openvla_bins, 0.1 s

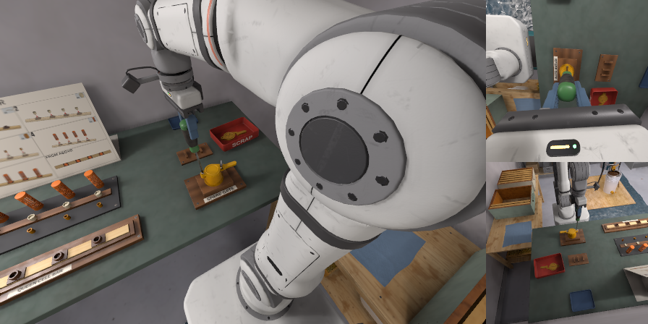R -136 -81 486, 1 69 73, -60 -58 55, 29. Camera 562, 0 -68 -73

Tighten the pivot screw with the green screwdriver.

128 127 127 129 144 145 0
